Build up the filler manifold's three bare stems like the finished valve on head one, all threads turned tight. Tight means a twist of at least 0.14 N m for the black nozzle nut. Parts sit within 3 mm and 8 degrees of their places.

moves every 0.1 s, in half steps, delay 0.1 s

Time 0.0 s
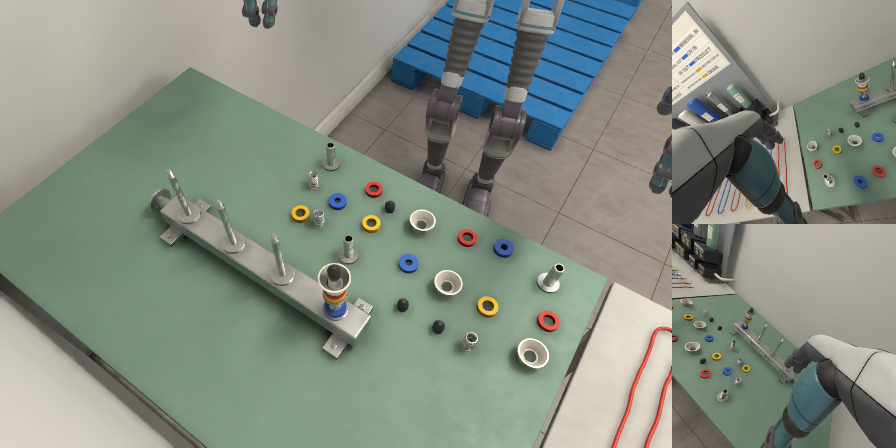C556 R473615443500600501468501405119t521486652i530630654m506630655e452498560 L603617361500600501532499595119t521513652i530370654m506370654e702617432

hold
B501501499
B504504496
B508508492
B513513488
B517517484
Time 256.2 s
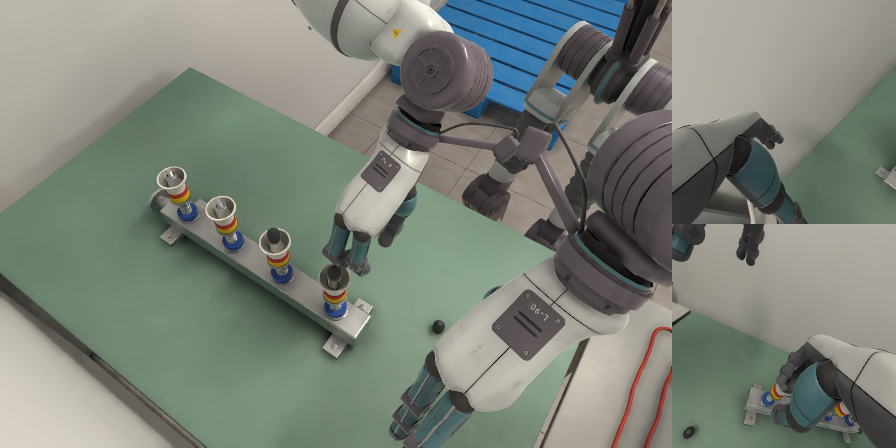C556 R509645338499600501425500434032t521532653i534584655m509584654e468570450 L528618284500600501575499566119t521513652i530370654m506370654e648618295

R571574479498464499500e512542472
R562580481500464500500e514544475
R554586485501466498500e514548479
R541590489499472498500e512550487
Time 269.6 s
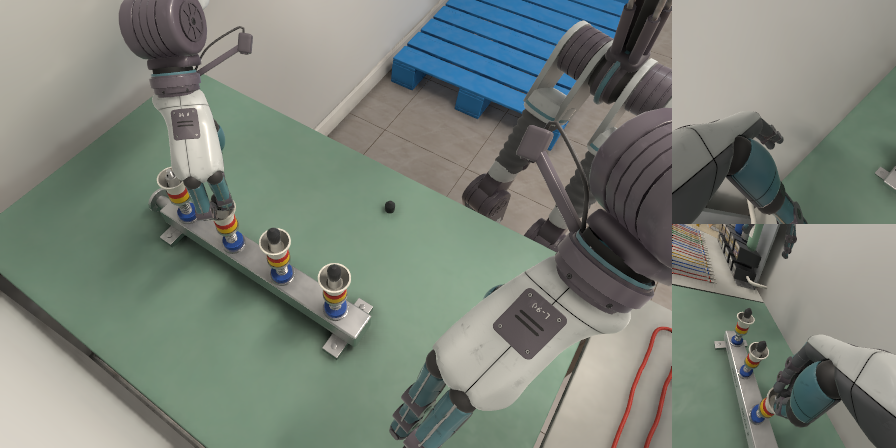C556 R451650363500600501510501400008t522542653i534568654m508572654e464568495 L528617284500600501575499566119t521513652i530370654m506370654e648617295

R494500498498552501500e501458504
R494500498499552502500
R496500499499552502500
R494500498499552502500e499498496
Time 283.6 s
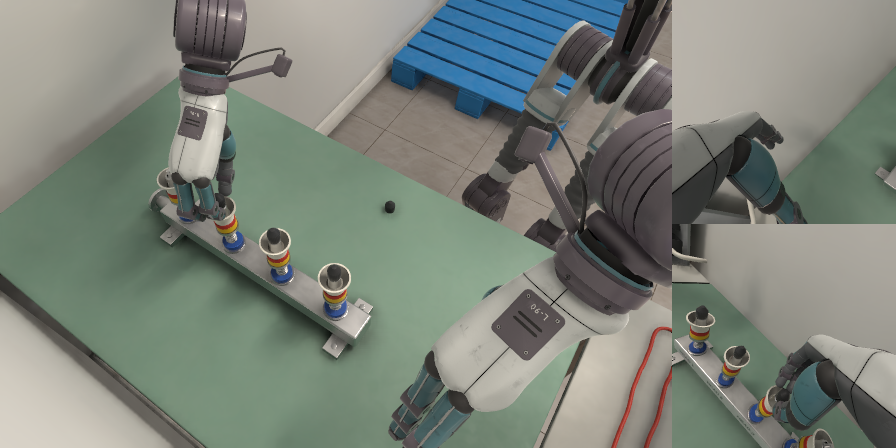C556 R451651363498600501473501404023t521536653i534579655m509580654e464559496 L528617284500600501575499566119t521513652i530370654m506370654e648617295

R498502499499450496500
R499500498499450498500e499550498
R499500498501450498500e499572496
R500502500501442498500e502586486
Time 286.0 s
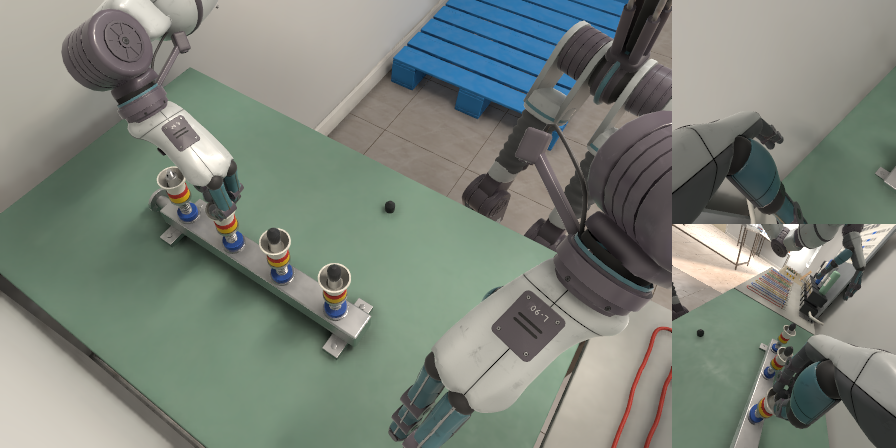C556 R451651362499600501574501433008t521539653i535569655m508566653e465587481 L528618284500600501575499566119t521513652i530370654m506370654e648618295

R500498500498578501500e494422565
R500500500498572501500e496428549
R500500500496562499500
R500498500496556499500
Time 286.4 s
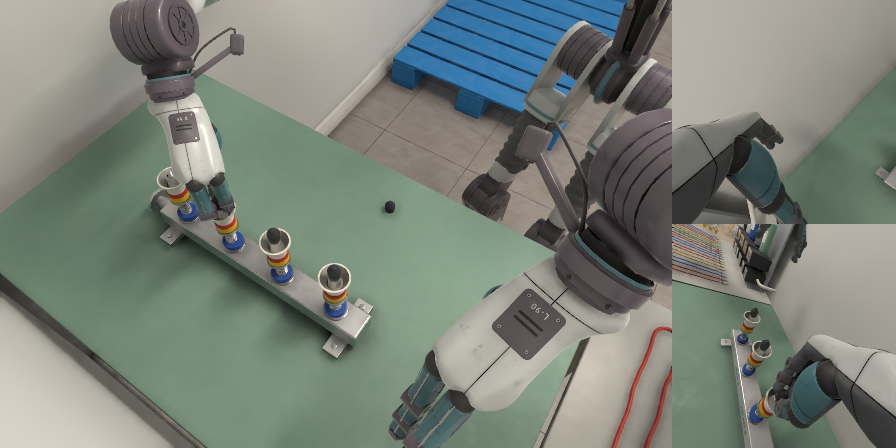C556 R451651362500600501518501402008t519540653i535568655m509567654e464573494 L528617284500600501575499566119t521513652i530370654m506370654e648618295

R499498502498554501500t505515496e500462515
R500500500499554502500e499456504
R500500500500554500500
R500500500500554500500
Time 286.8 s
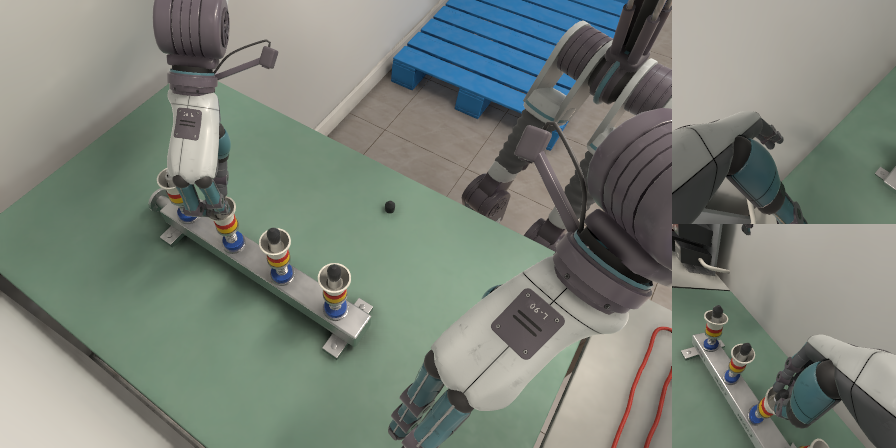C556 R451651363500600500478500402008t520540653i535568655m509567654e464566498 L528617284500600501575499566119t521513652i530370654m506370654e648618295

R500500500501556502500
R500500500501562502500e499506483
R500500500499572502500t505514496i497491496
R500498500499582502500e497510453
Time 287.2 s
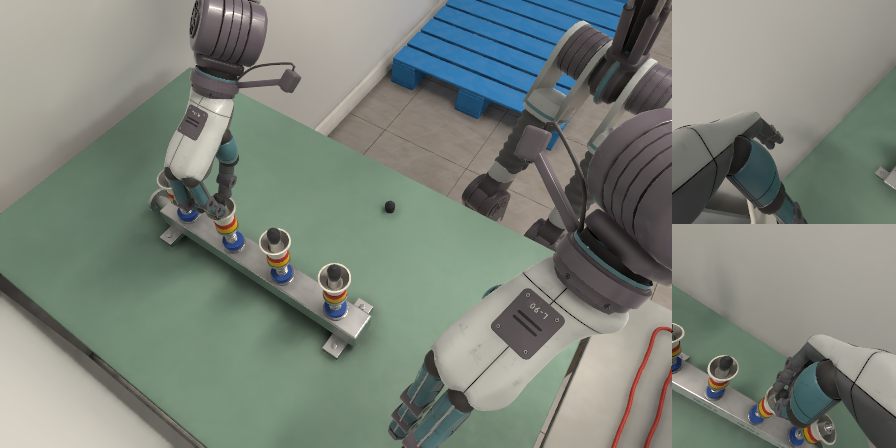C556 R451651363501600500438501421008t520540653i535569655m509567654e464566496 L528617284500600501575499566119t521513652i530370654m506370654e648618295

R501500498502592501500
R501500498502600501500e497512410
R501498498502606501500
R501498498504608501500e505518389
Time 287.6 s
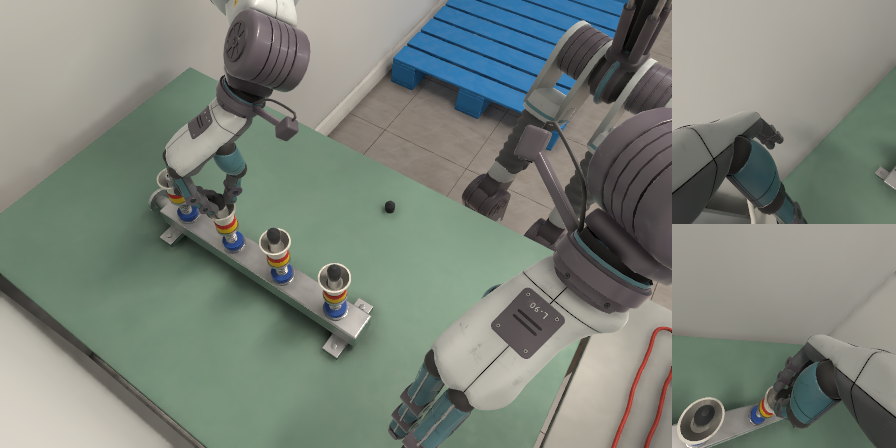C556 R451651363502600499405501470008t521540653i534569655m509567654e463569484 L528617284500600501575499566119t521513652i530370654m506370654e648617296

R501500498504606501500
R501500498504606501500t503511498i498492498m500497499e515518392
R501500498504606499500t501504499i499498499m500499499e517490392
R501498498504598499500t500500499i500501500m500501500e519488406
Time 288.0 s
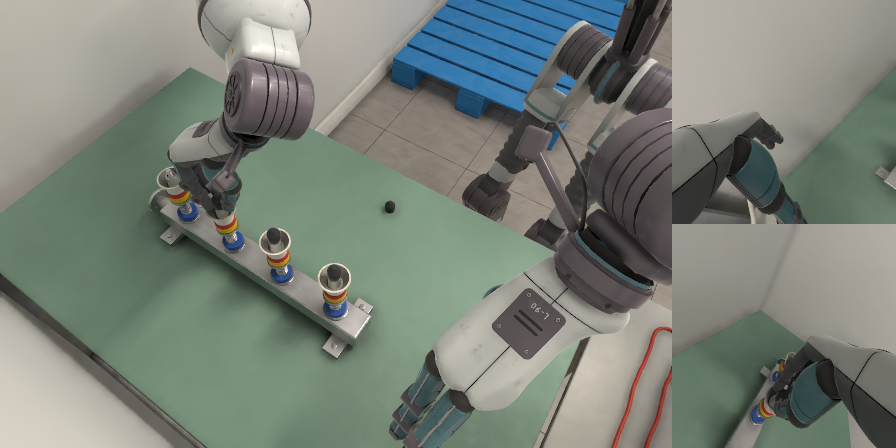C556 R451651363501600498416502555008t521540653i534569655m509567654e465574464 L528617284500600501575499566119t521513652i530370654m506370654e648617295

R501500498504562499500t500499500
R501500498504514499500i500501500m500501500
R498500499502458501500t501499500i500501500
R498498499502416501500t501497500i500503500m500503500e484468554
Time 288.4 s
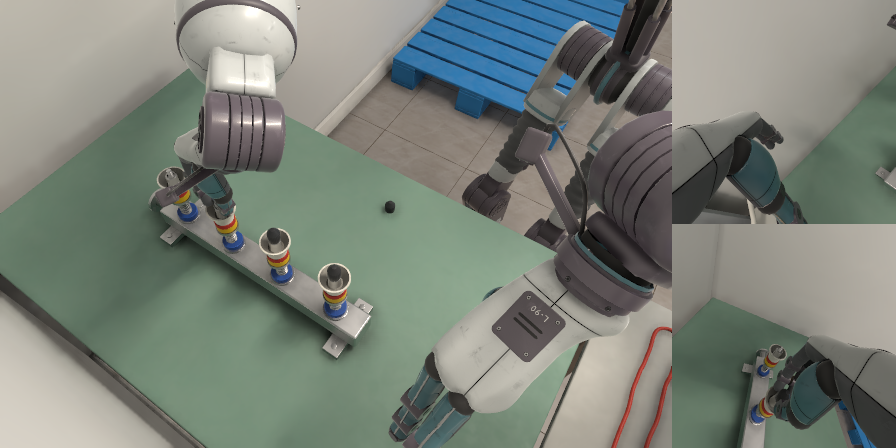C556 R451651363500600499440501580012t520538653i534571655m509569654e468573452 L528618283500600501575499566119t521513652i530370654m506370654e648617296

R498498499502398501500t501494500i500508500m500509500
R499498498500396500500t501496500m500512500e484466589
R500500500500396500500t500499500
R499500502500394500500t500502500m500503501e492478604
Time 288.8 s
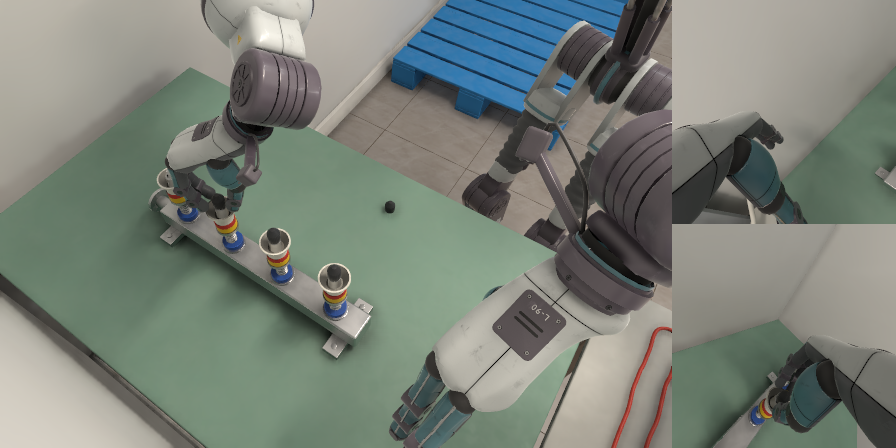C556 R450651363500600501401500515025t521533653i534578655m509579654e464566466 L528617284500600501575499566119t521513652i530370654m506370654e648618295

R499500502499394498500t500503500m501499501
R499496502499396498500e500488598
R499502502498406499500m500499500
R498500499496418499500e503488561
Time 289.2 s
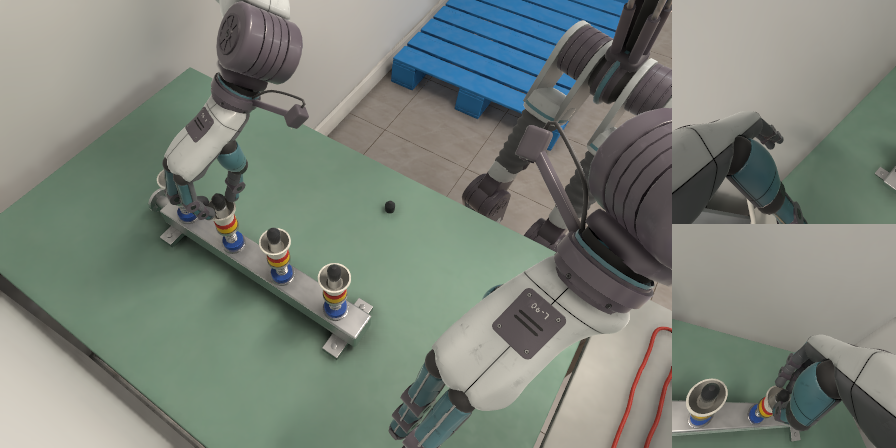C556 R451651363500600502414501449023t521536653i534579655m509580655e463562486 L528617284500600501575499566119t521513652i530370654m506370654e648617296

R498500501499426498500
R498500501499436498500
R498498499499444498500
R498500499499448498500
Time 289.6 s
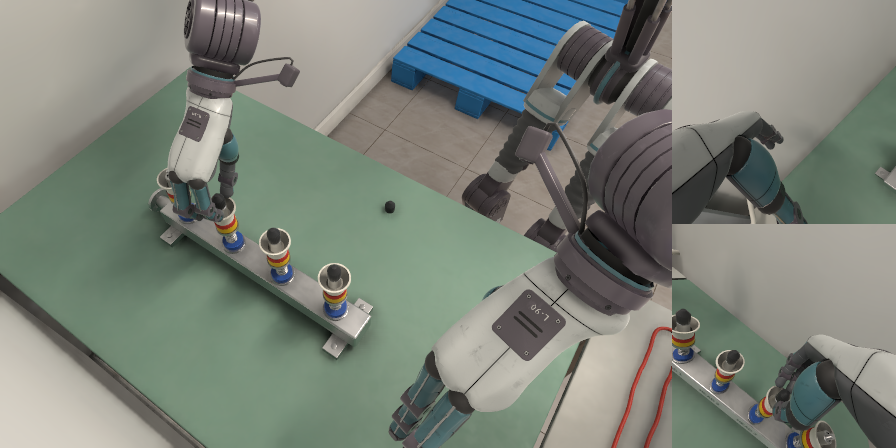C556 R451651363499600501459501409023t521536653i534579655m509580655e464560495 L528617284500600501575499566119t521513652i530370654m506370654e648618295

R496498499499450498500e501494498
R496500499501450498500
R499498498501450498500e499540498
R501502498501448496500e500570500
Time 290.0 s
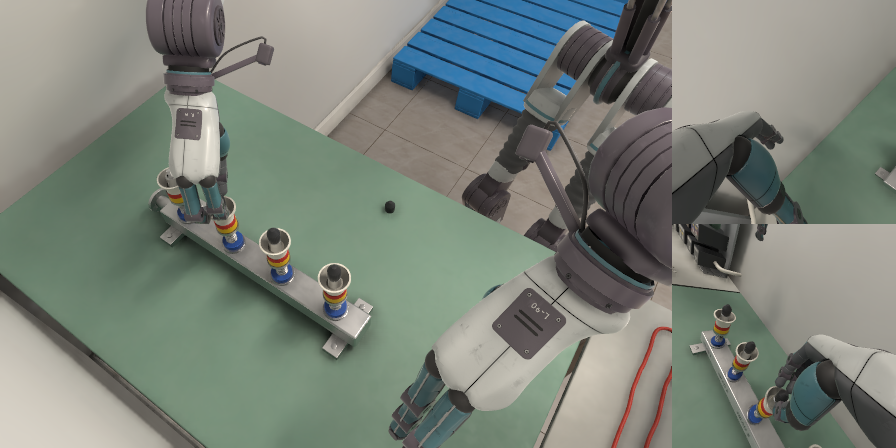C556 R451651363498600501497501400023t521536653i534579655m509580655e464559495 L528617284500600501575499566119t521513652i530370654m506370654e648617295

R500502500501446498500e502582494
R498498499501438498500e504588478
R500502500501430498500e506594458
R501502498501420498500i499495500m500496500e506578435
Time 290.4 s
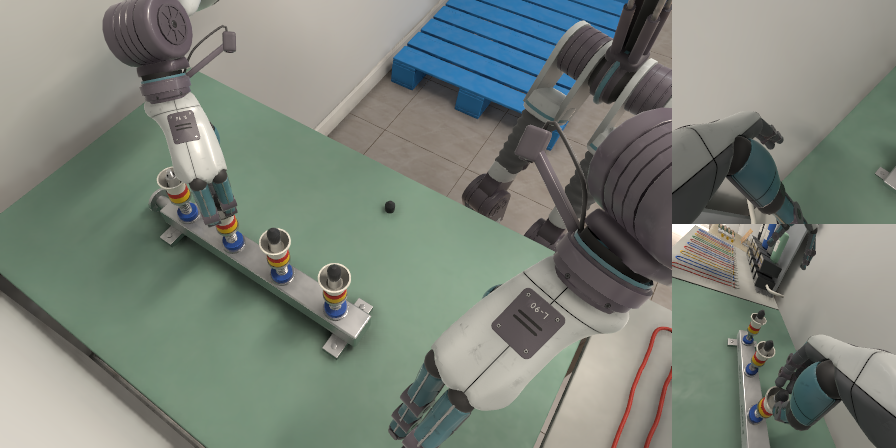C556 R451651363499600500539501408023t521536653i534579655m509580655e464575493 L528617284500600501575499566119t521513652i530370654m506370654e648617295

R501504498502410499500i499493500m500495500
R503502497502418499500i500493500m500495500
R503498497502454499500i500493499m500494500
Ri500493499m500494500
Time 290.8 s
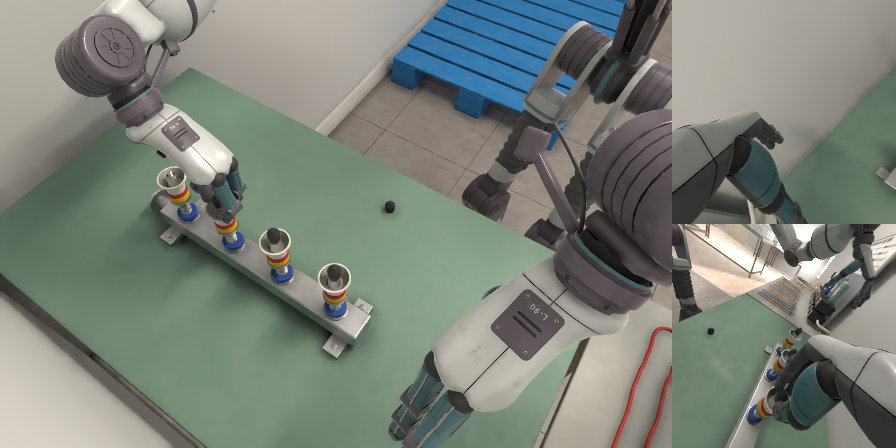C556 R451651362500600499583499445017t521536653i534572655m509574655e466587478 L528618283500600501575499566119t521513652i530370654m506370654e648617295

R499498502502498501500i500494500m500494500
R499500502i500499500m500494500
Rt500503499i499497499m500499499
R498502499502516501500t501508498i499495498m500498498
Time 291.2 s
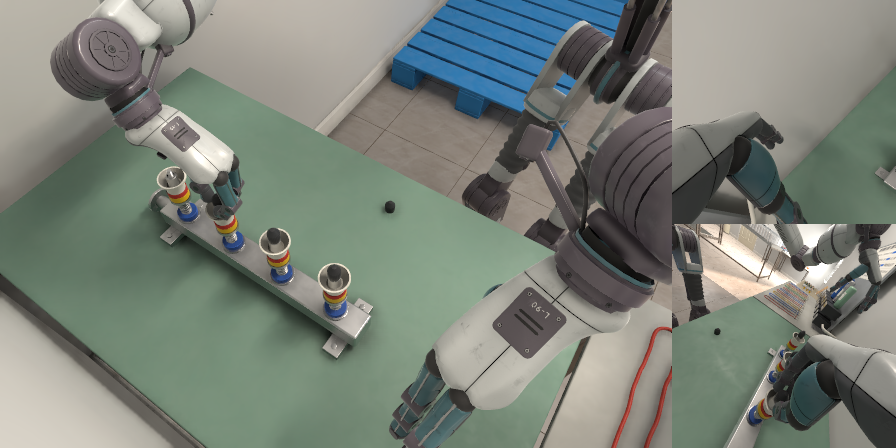C556 R451651362500600499585500447012t521536653i534569656m509567655e466587475 L528617284500600501575499566119t521513652i530370654m506370654e648617295

R498502501502554501500t501511497i499493497m500497497e497490560
R497500503499584502500t501507499i499495498m500499499e495476588
R499498504498586501500t501507499i498495498m500499500e494448586
R499498502496580501500t502507499i498493498m500498499e494420565
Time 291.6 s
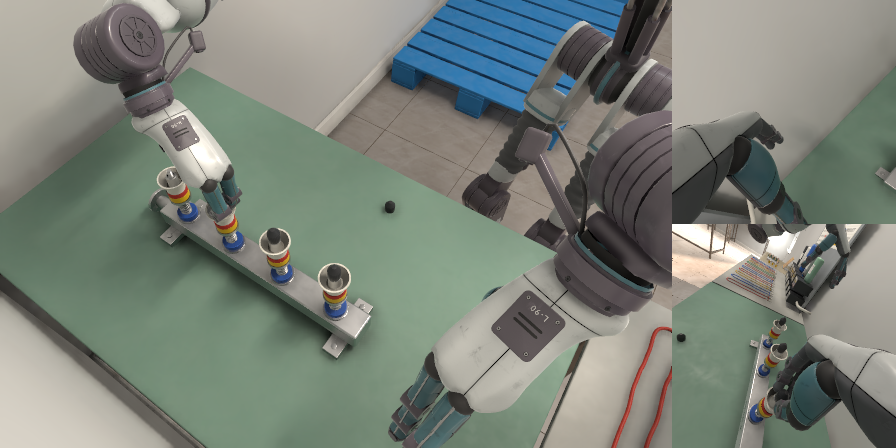C556 R451651362499600502562502421009t520539653i535569655m509567653e465584485 L528618284500600501575499566119t521513652i530370654m506370654e648617295

R500498500496572499500t503509498m500496498e495406544
R499498502498560499500t503510497i498492497e498422529
R499500502498552499500t503512497i498492497m499495498
R499500502498550501500t504513497i498491497
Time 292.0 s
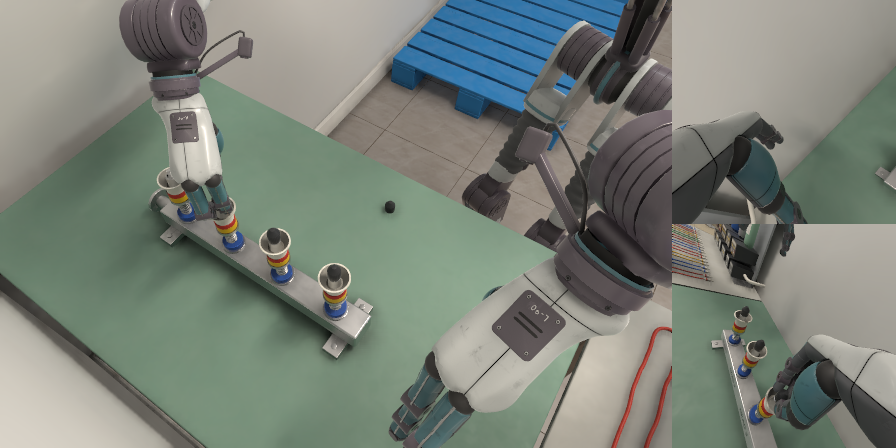C556 R451651362500600501509501400008t520539653i534569655m509567653e464567495 L528618284500600501575499566119t521513652i530370654m506370654e648617295

R501498502499552502500e501454504
R501500502500552500500
R502500501500552500500
R499500502499552502500e500496494
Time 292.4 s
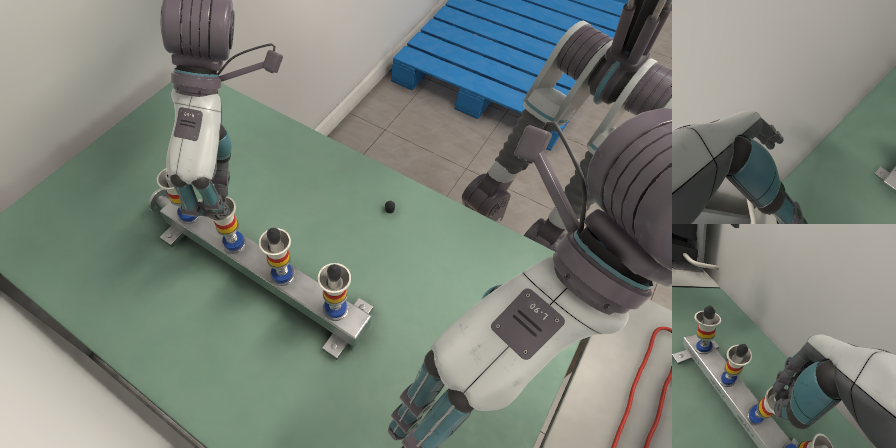C556 R451651363501600500471501404008t520540653i535569655m508567654e464560496 L528618284500600501575499566119t521513652i530370654m506370654e648618295

R499500502499556502500
R500498500499566502500
R500500500502574501500e496514463
R501500498502584501500
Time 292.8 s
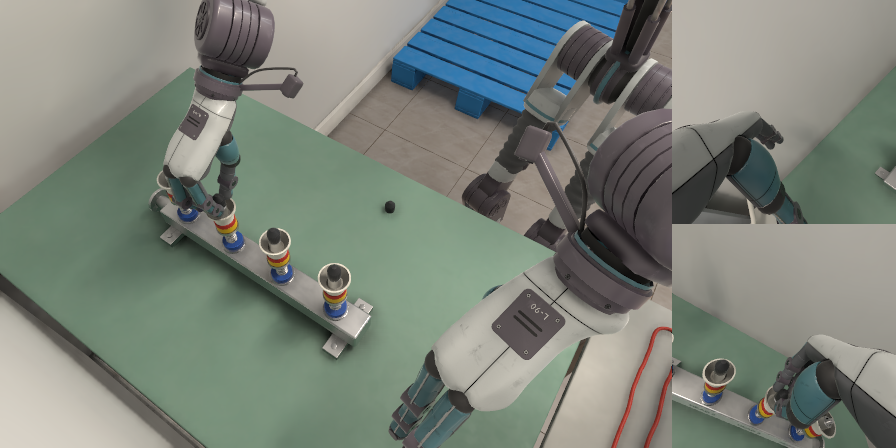C556 R450651363501600500432500427008t520540653i535569655m508566654e464561494 L528618284500600501575499566119t521513652i530370654m506370654e648618295

R501500498501596502500e496508420
R501500498501604502500
R501500498502606501500e504512395
R501500498504606501500
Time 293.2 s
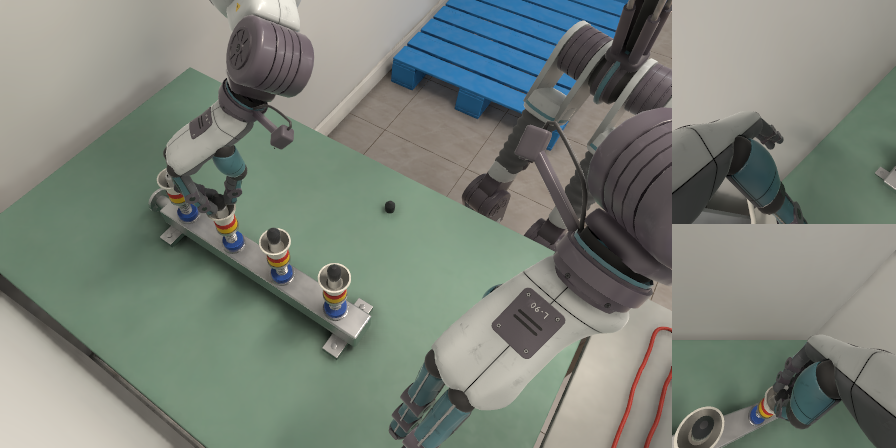C556 R450651363501600499401501489008t520539653i535568655m508566653e463564480 L528617284500600501575499566119t521513652i530370654m506370654e648618295

R501500498504606501500e513522391
R501500498504606501500t502506499i499496499m500498499
R501500498504606499500t500501500i500501500m500501500e520522404
R501500498504582499500t501500500
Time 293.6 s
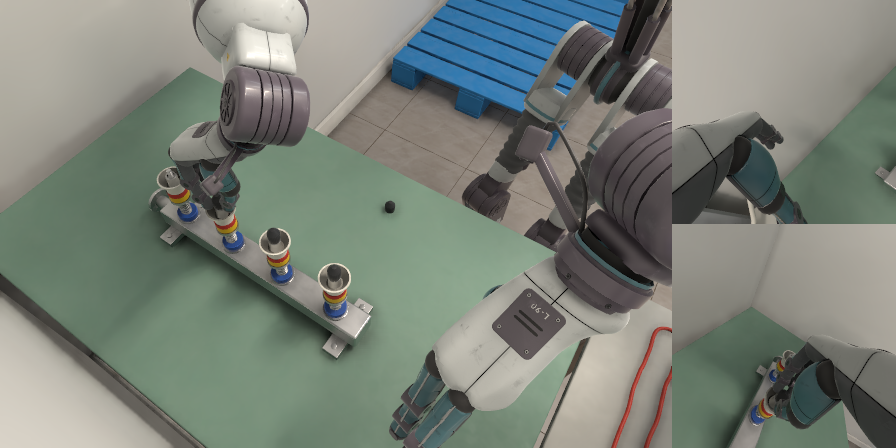C556 R450651364501600498416501555008t520539653i535568655m508566653e466569460 L528617284500600501575499566119t521513652i530370654m506370654e648618295

R501500498504540501500t501500500i500501500m500501500
R501500498502488501500t501499500i500501500e500490500
R499498498502436501500i500502500m500501500
R498498499502404501500t501495500i500506500m500505500e485464566
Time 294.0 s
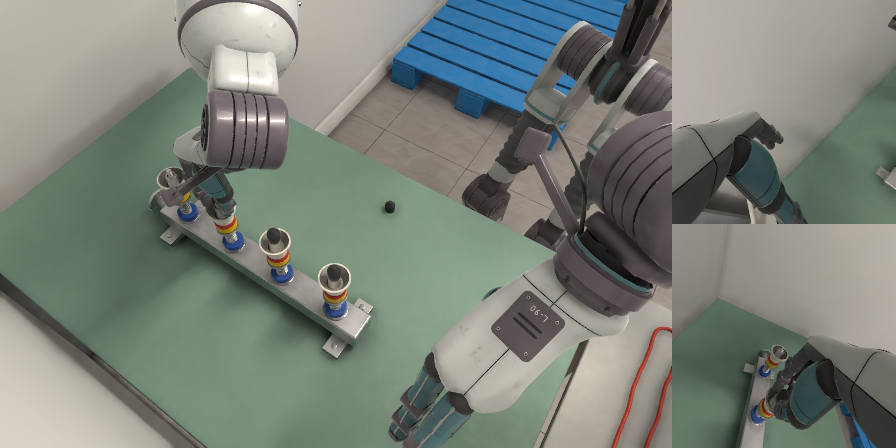C556 R451651363500600499437501578012t520537653i535570655m508569654e467570452 L528618284500600501575499566119t521513652i530370654m506370654e648618295

R498500499500396500500t501494500i499509500m500511500
R498498499500396500500t501496500m501513500e485470596
R500502500500394500500t501500499i499505499m501507500
R500500500498394499500t501503499i500502499m500501500e494482605
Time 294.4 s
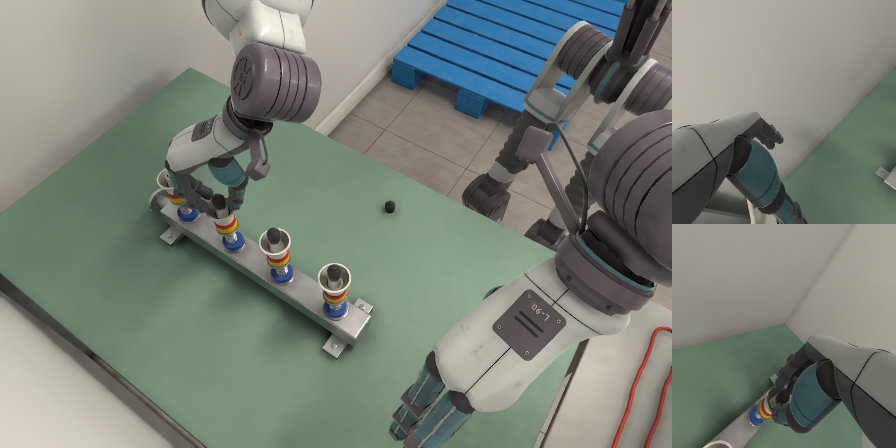C556 R450651363500600502400500505027t521532653i534579655m509580654e464564468 L528618284500600501575499566119t521513652i530370654m506370654e648618295

R499498502498396499500t500503500
R499496502498402499500t500503500e503486590
R501504502499412498500
R498498499497420497500i500499500
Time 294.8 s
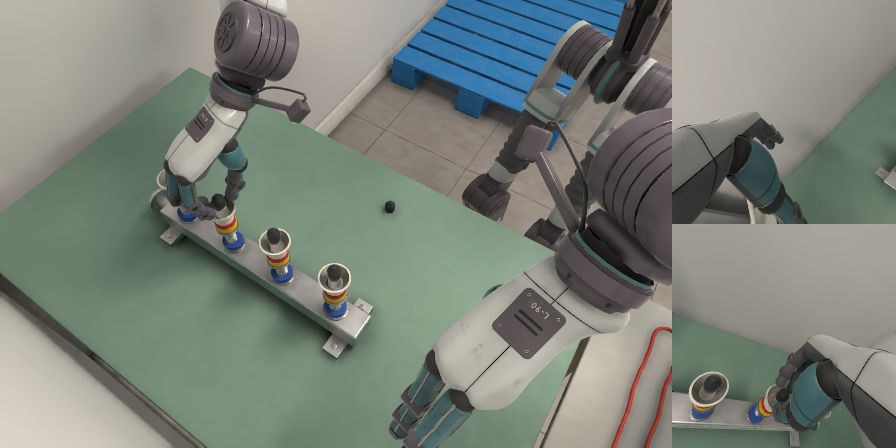C556 R451652363499600502419500442024t521535653i534580654m509580654e464560487 L528617284500600501575499566119t521513652i530370654m506370654e648617296

R498500499497430497500t500501500e503486532
R498500499499442498500
R498498499499448498500
R498500499499450498500
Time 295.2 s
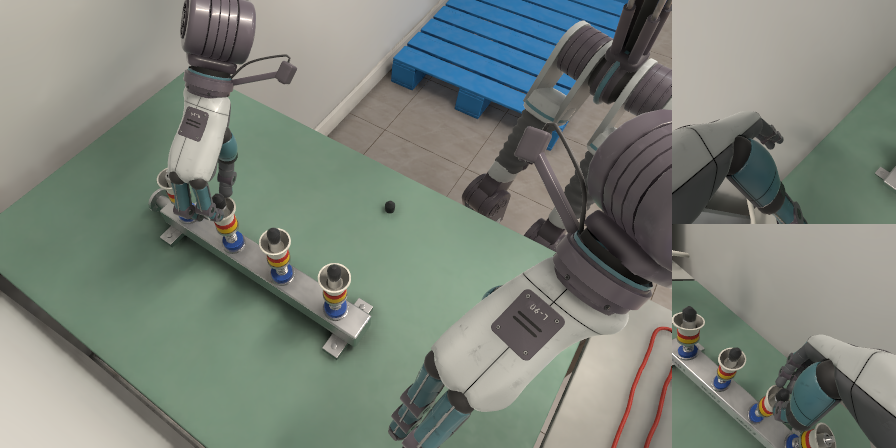C556 R451651363499600501464501407022t521537653i534579654m509580654e464557495 L528618284500600501575499566119t521513652i530370654m506370654e648617296

R496500499499450498500
R499498498501450498500
R499500498501452498500e498550499
R501500498501452498500e498574499
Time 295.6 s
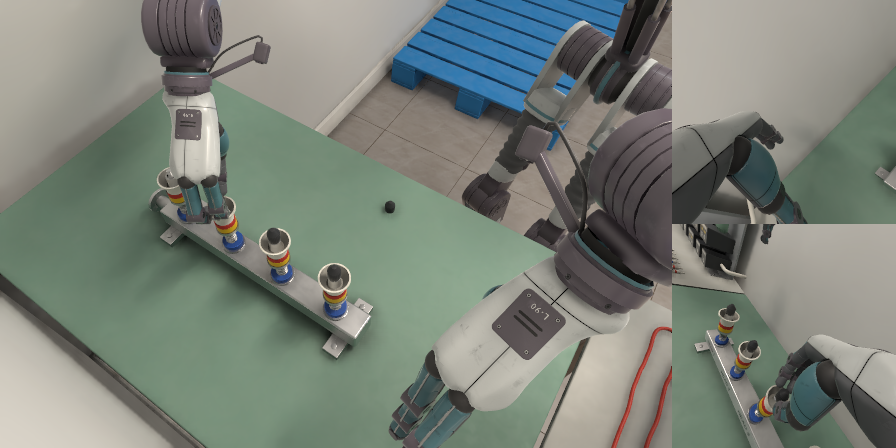C556 R451651363499600501500501400022t521537653i534579654m509580654e464559495 L528617284500600501575499566119t521513652i530370654m506370654e648617296

R500502500501444498500e501586490
R498500499501434498500e504592472
R501500498501428498500t500499500e507592454
R502506499502418499500t500503500i500497500m501497500
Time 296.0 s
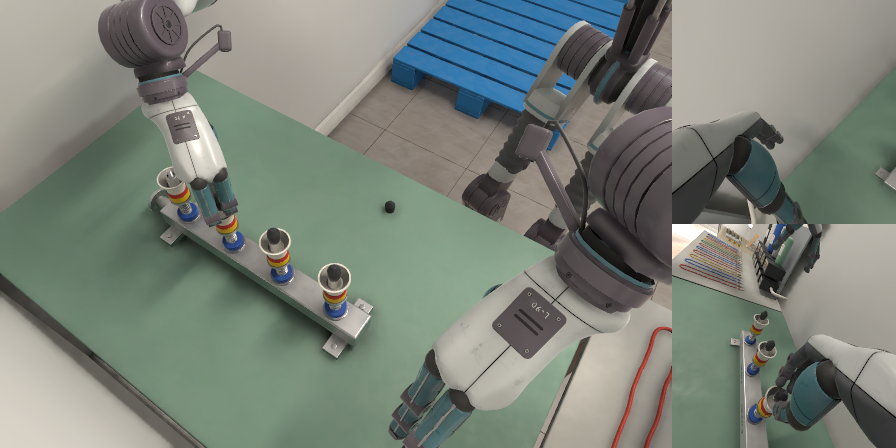C556 R451651363499600500543500410022t521537653i534579654m509580654e464576492 L528617284500600501575500566119t521513652i530370654m506370654e648617295

R501504498502408499500t500504500i500496500
R501498496502428499500i500496500m500496500
R503500497502466499500t500501500i500496500m500496500
Rt500499500i500496500m500496500
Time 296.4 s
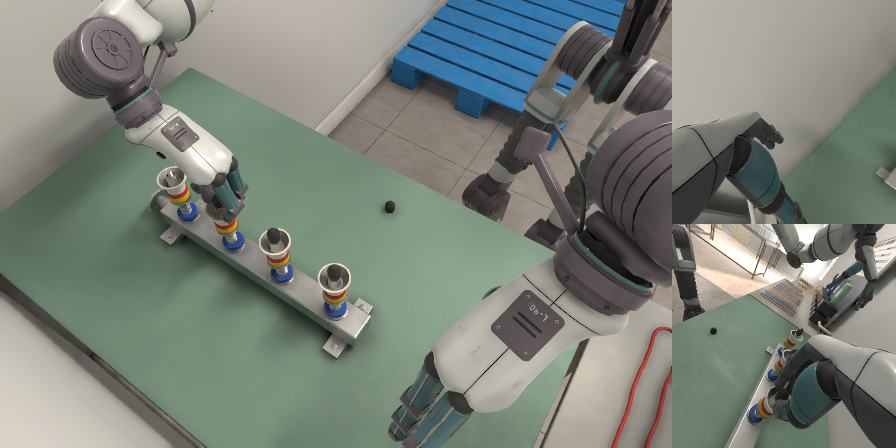C556 R451651362500600499584499446017t522538653i534575654m509576654e465585477 L528618283500600501575499566119t521513652i530370654m506370654e648617295

Ri500495500m500496500
Ri500495500m500496500
Ri500495500m500496500
R499500498500510500500i499500500m500496501
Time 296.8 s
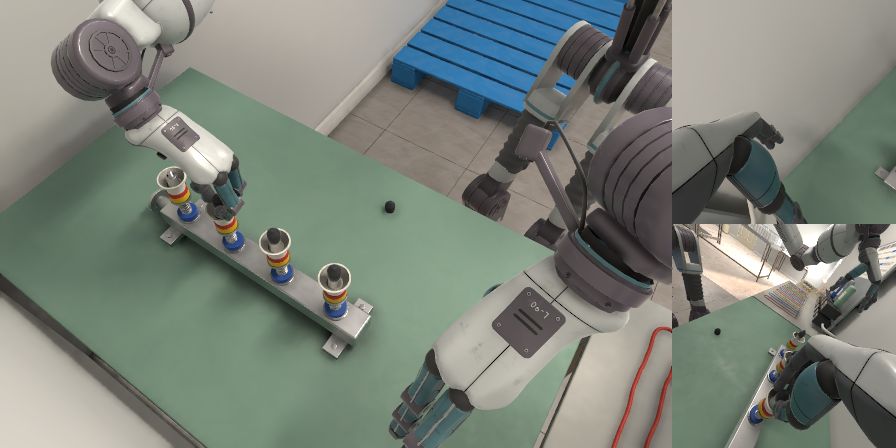C556 R451651362500600500584500446013t521537653i534570655m509571654e465585475 L528617284500600501575499566119t521513652i530370654m506370654e648617296

R498500499499546502500m500496501
R497500503499580502500m500495500e496484584
R496498505500588500500t500507499i500495499m500499499e496466586
R499496504498582499500t501512497i499491497m499497497e496444570
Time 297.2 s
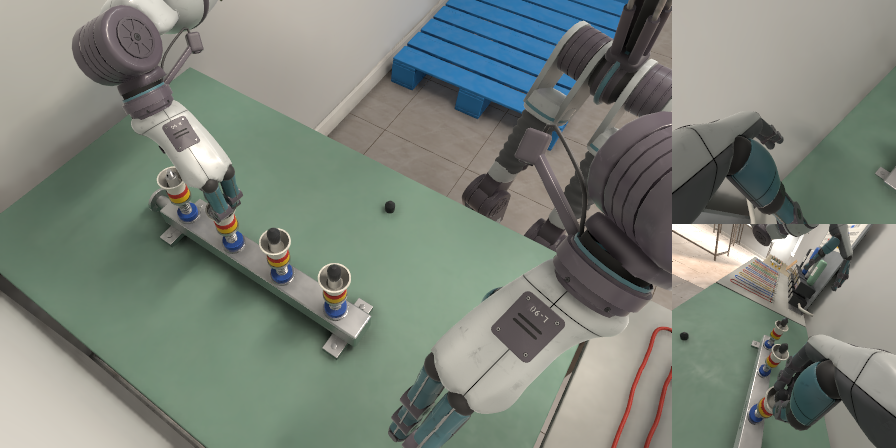C556 R451651362499600501557501418012t521537653i533571655m509567655e465584484 L528617284500600501575499566119t521513652i530370654m506370654e648618295

R500500500498576501500t501515496i498490497m499495496e496424551
R500498500496566501500m499493496e498426537
R499498502496556501500t503514496i498491497
R499498502498552499500m500495498e500462515
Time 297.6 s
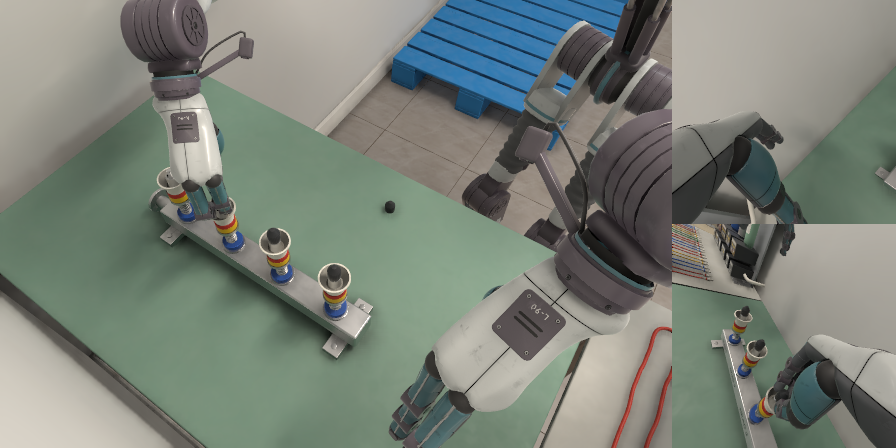C556 R451651363500600501508501400008t520540653i534569655m509567653e464570495 L528618284500600501575499566119t521513652i530370654m506370654e648618295

R499500502500552500500e501460504
R500500500500554500500
R502498501499554502500
R502500501499554502500
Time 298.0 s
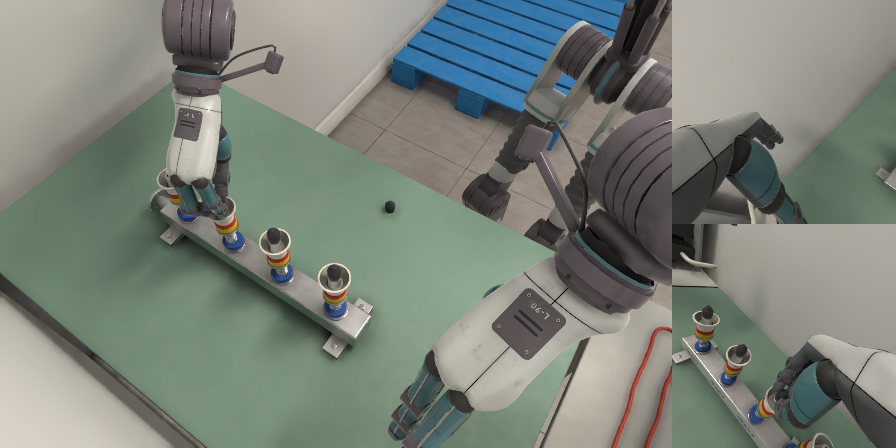C556 R450651363501600500469501405008t520540653i534569655m509567654e464563497 L528617284500600501575499566119t521513652i530370654m506370654e648617296

R500498500500558500500e498506485
R500498500500570500500
R500498500501580502500e496510457
R501498498501590502500
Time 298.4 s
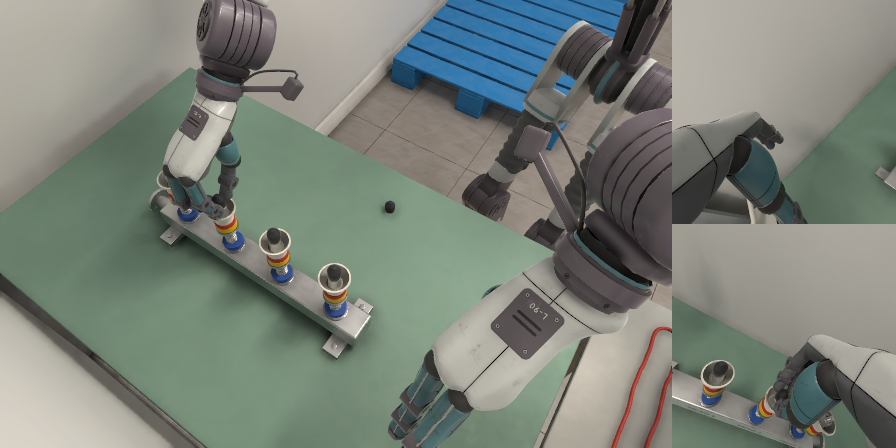C556 R450651363501600500435501424008t520540653i534569655m509567654e464565495 L528617284500600501575499566119t521513652i530370654m506370654e648617296

R501500498502600501500e496512415
R501498498502604501500
R501498498504606501500t504514496i498490497m499495498e504514393
R501498498504606501500
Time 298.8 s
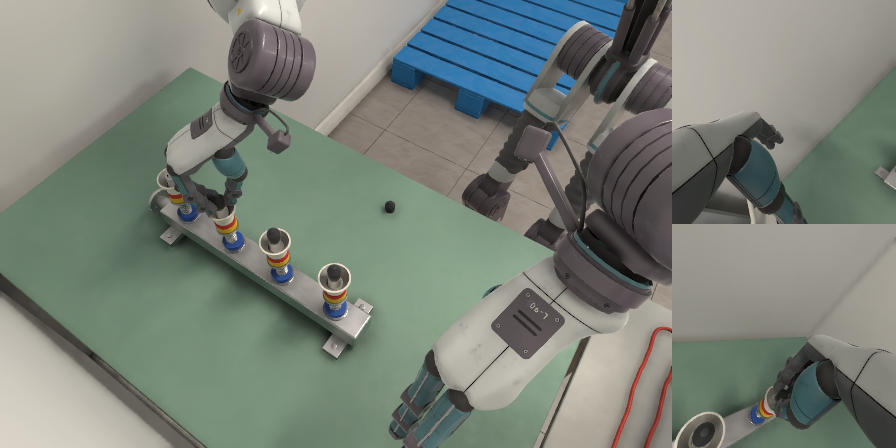C556 R450651363501600499400501495008t520540653i534569655m509567654e463568480 L528618284500600501575499566119t521513652i530370654m506370654e648618295

R501500498504606501500t504513497i498492497m500496498e514526394
R502500499504606499500t502506499i499498499m500499499e518506395
R501500498504604499500t500501500i500501500m500501500e520488402
R501498496504570499500t500499500i500501500m500501500
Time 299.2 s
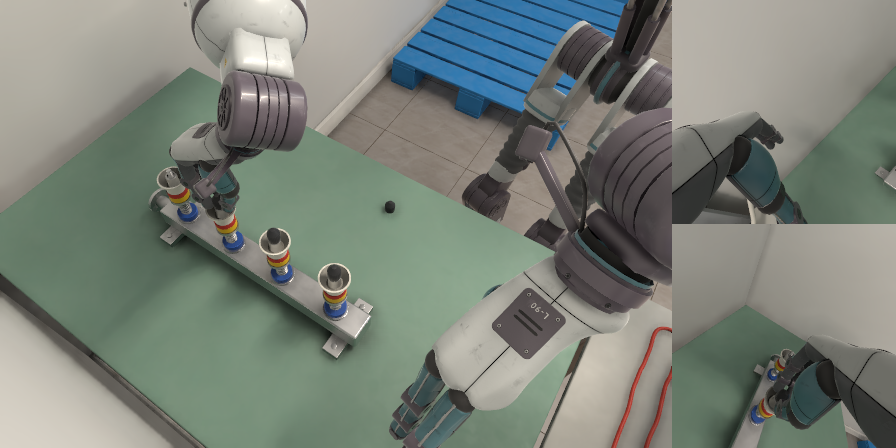C556 R450651364501600498420501559009t520539653i534569655m509567654e466572459 L528617284500600501575499566119t521513652i530370654m506370654e648618295

R501500498i500501500
R498500499502470499500t501499500i500501500m500500499e496484513
R498500499502424501500t501498500i500503500m500501500
R501498498500400500500t501494500i500507500m500507500e482464574
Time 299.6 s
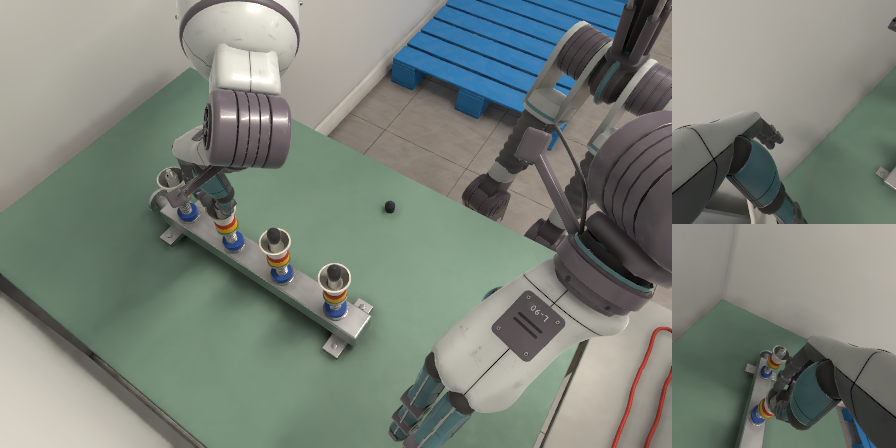C556 R450651363500600500428500570013t519537653i534570655m509570654e467570453 L528617284500600501575499566119t521513652i530370654m506370654e648617295

R500500500500394500500t502494500i500509500m500511500
R500500500500394500500t501497500m500512500e486472598
R500500500501394498500t501501500m500505500
R499498502501394498500t500503500m501500500e496484605
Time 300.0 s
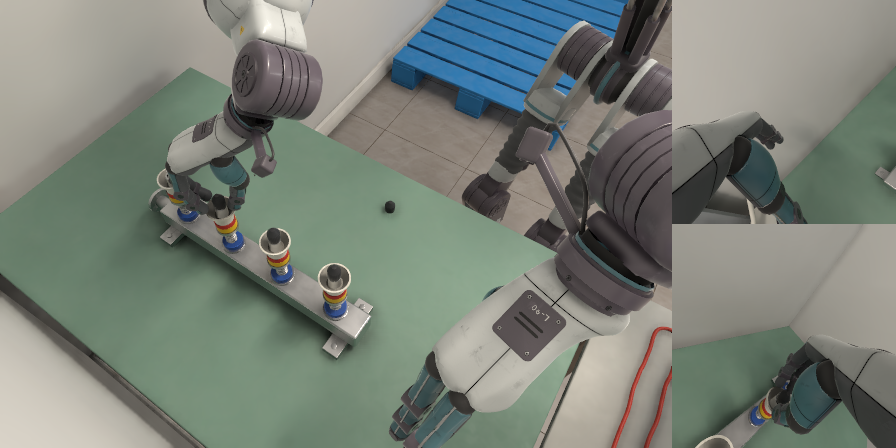C556 R450651363500600501400500509028t521531653i534579655m509580654e464563469 L528618284500600501575499566119t521513652i530370654m506370654e648618295

R499500504498396499500t500504500i499500499m500498500
R499498502496404499500e502488584
R501502502499414498500t500502500
R498500499499422498500
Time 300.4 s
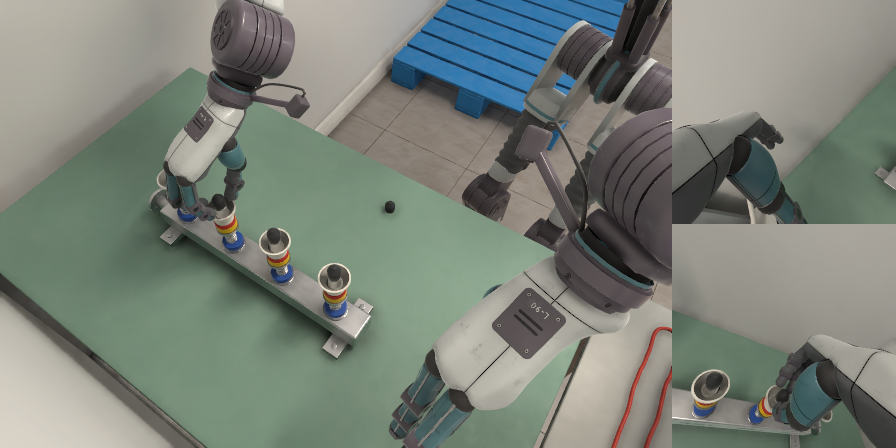C556 R451651363499600501421500438024t521535653i533579654m509580654e464560488 L528617284500600501575499566119t521513652i530370654m506370654e648617296

R498500499499434498500t500501500e503486526
R498500499499444498500
R498498499499448498500
R498498499499450498500
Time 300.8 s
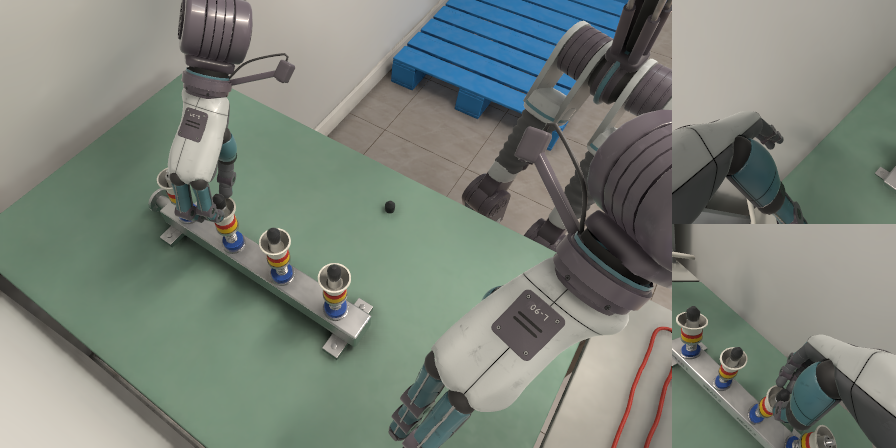C556 R451652363499600501466501406023t521536653i533580654m509580654e464557494 L528618284500600501575499566119t521513652i530370654m506370654e648618295

R498498499501450498500
R499500498501450498500
R499500498499450498500e499548498
R501502498499450498500e499568498
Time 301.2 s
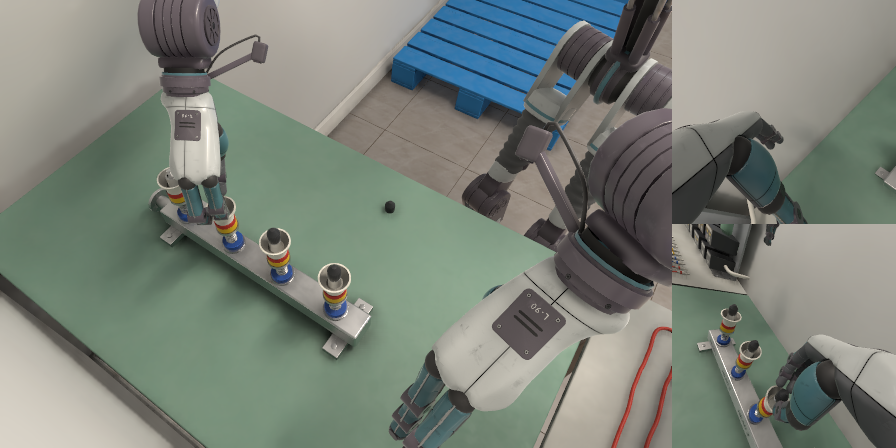C556 R451651363499600501503501400023t521536653i533580654m509580654e464559494 L528617284500600501575499566119t521513652i530370654m506370654e648618295

R500500500501442498500e501586488
R500502500502432499500e505596470
R501500498501426498500t500502500m500499500e506588450
R501504498502416499500t500505500i500496500m500495500
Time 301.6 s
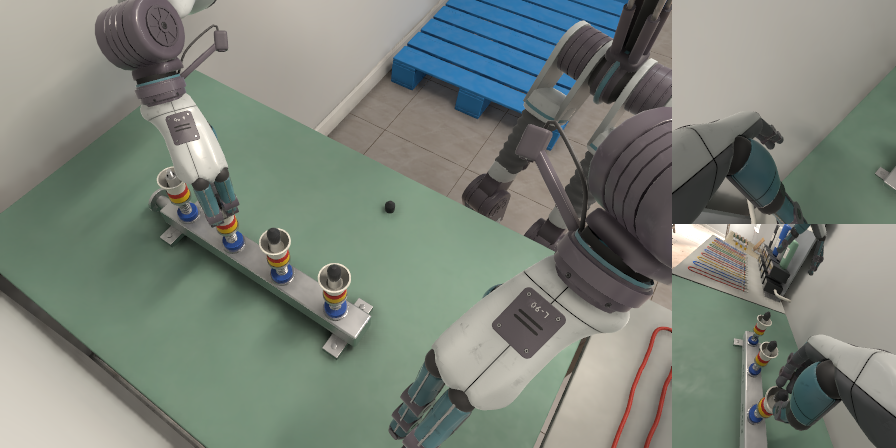C556 R451651362499600500541500409023t521536653i533580654m509580654e464576491 L528617284500600501575499566119t521513652i530370654m506370654e648617295

R501504498502410501500
R501498496502438501500t500505500m500495500
R503500497502476499500t500499500i500496500m500495500
Rm500495500
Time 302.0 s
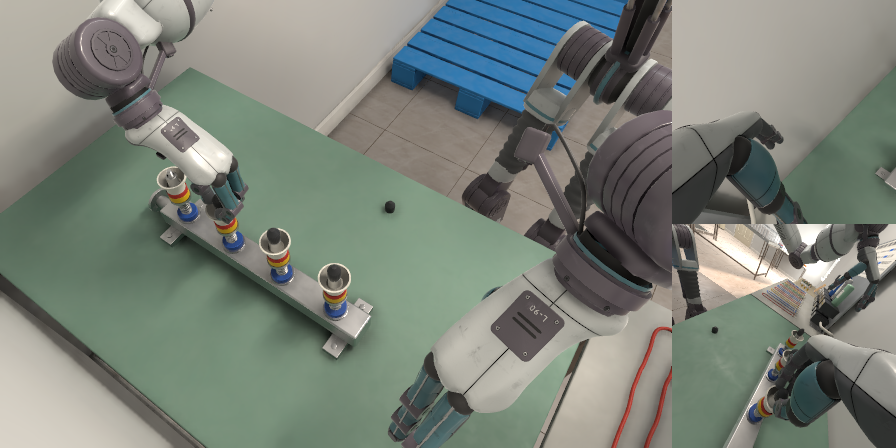C556 R451651362499600499584500446015t522539654i533576654m509574654e465585477 L528618283500600501575499566119t521513652i530370654m506370654e648617295

Ri500496500m500495500
R502500501502500501500i500496500m500495500
Ri500496500m500495500
Rt500504499i500500499m500499500
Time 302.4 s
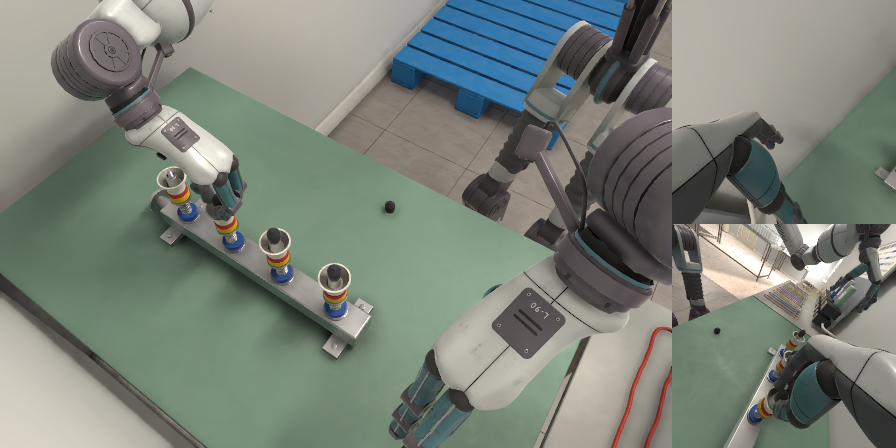C556 R451651362500600499585500447012t521537654i533571655m509568655e465585475 L528617284500600501575499566119t521513652i530370654m506370654e648617295

Rt501510498i500499499m500499499
Rt501515496i499496498m500497497
Rt501516495i499494498m499495497
Rt502515496i499493498
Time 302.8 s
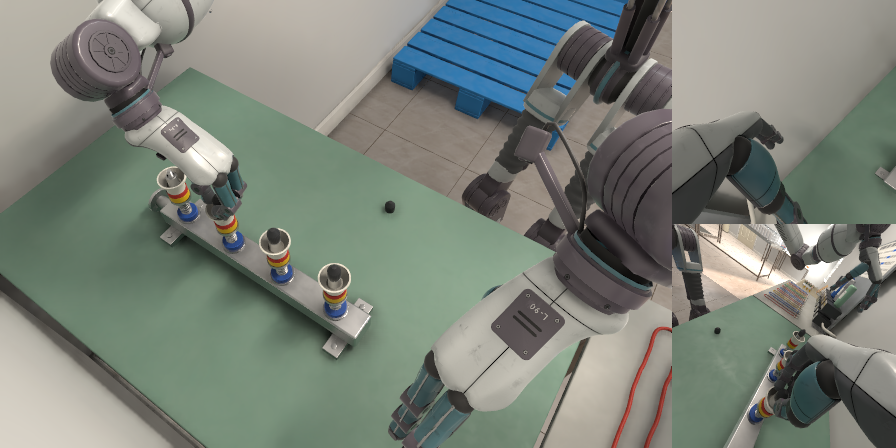C556 R451651362500600500584500446009t521540653i534572654m509567654e465584475 L528617284500600501575499566119t521513652i530370654m506370654e648617295

hold
R504498501500518500500t502517495i498492497m500494497
R504498501500558500500
R502498501500586500500t503518495e497476589
R501496502498586499500e497458582
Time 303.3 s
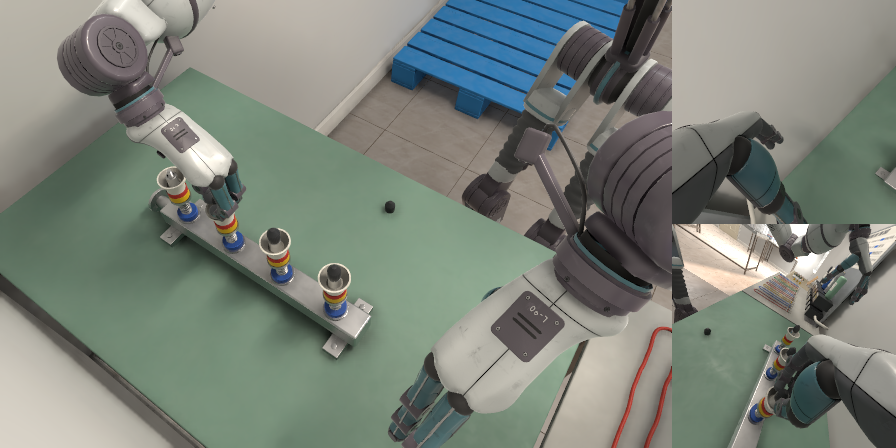C556 R451651362499600501573501432008t521540653i533570654m509566653e465584481 L528618283500600501575499566119t521513652i530370654m506370654e648617295

R504496501498580501500e495436565
R504498499496572501500e497420547
R504496501496560499500e499428531
R504496501498554499500
